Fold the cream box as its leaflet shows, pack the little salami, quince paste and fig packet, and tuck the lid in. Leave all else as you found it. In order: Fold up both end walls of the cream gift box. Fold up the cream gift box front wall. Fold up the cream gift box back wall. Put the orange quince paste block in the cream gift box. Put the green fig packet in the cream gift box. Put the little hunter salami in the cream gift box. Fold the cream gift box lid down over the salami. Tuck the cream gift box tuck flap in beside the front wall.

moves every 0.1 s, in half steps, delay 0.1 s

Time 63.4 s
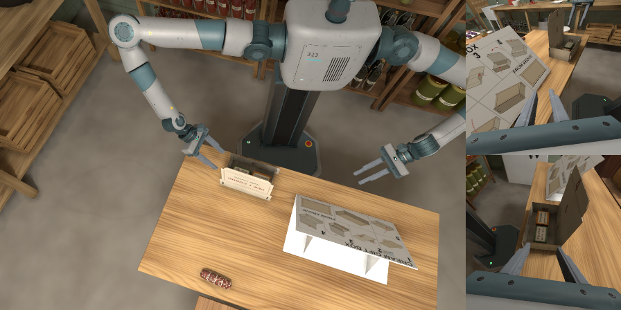C565 R490794380561576476463500407069e420679444 L633788358427564476469500595030e747724424

R426504397498510496500
R450504379498510498500
R466506371498512498500
R477506366498512498500
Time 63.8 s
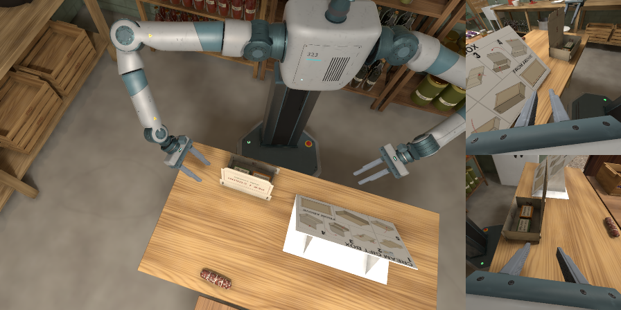C565 R476795364561574472458500409069e419689445 L632788358427564476468500595030e747724424

R485508363498512498500
R495510362498510498500
R503510361498510500503
R511512362498510500500
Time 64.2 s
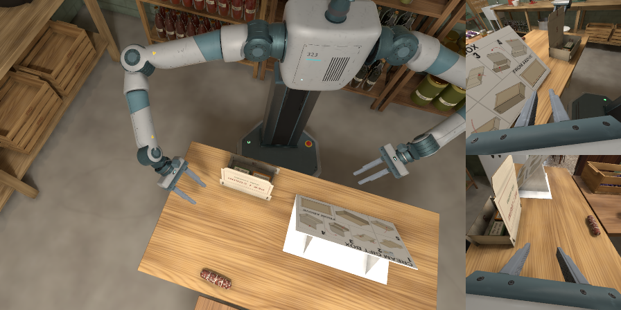C565 R473796340561572467452501412069e422716441 L632788358428565476469500595030e747724423

R515512362498510500500
R521512363498508500500
R523512365498506500500
R527514366498506502500
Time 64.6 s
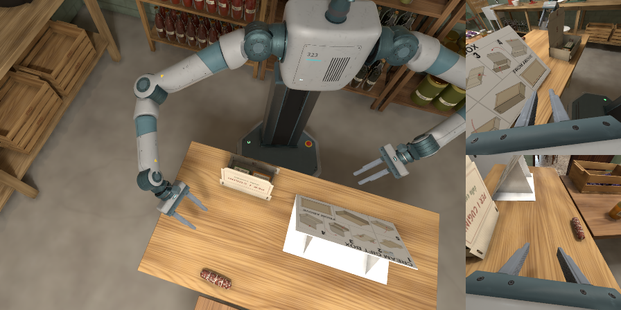C565 R475799316560571464448501415072e431735424 L632788358428565476468500595030e747724424

R529516366498506502503
R531516366498508502500
R531514366
R529514366496508502500
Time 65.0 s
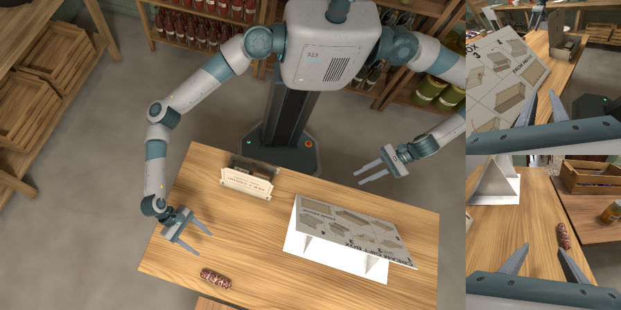C565 R480802293560571462446501416075e444744402 L632788358428565476468500595030e747724424

R528514374
R521510413
R511502456498504502503
hold
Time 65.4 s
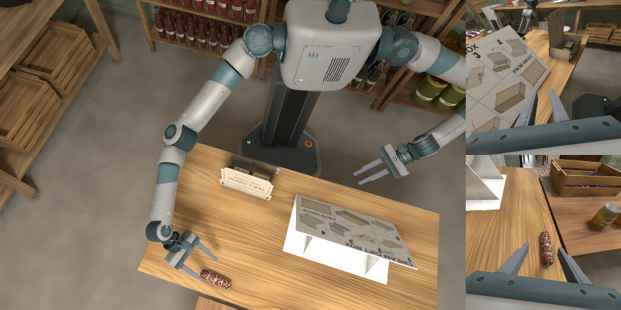C565 R485805271559570460443501418075e460743381 L633788357427564476468500595030e747724424

hold
R496498502
hold
hold
